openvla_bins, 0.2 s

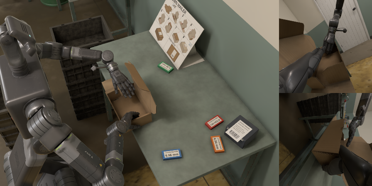R -11 169 1690, 72 28 63, -32 -68 66, 24, tips 13 40 124, 21 80 126, 5 77 124, -12 74 121, -27 89 109. L -107 9 1801, 17 90 41, -50 -28 82, 29, tips 56 -104 74, 27 -144 96, 4 -151 105, -17 -144 98, -40 -123 85. Base. Camera 1415, -3 -65 -76

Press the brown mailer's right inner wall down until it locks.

128 128 128 128 128 128 25 128 128 128 128 128 128 128 128 128 128 128 128 128 128 128 131 139 137 128 128 128 76 129 129 128 128 128 128 128 130 129 128 128 128 128 128 128 128 128 128
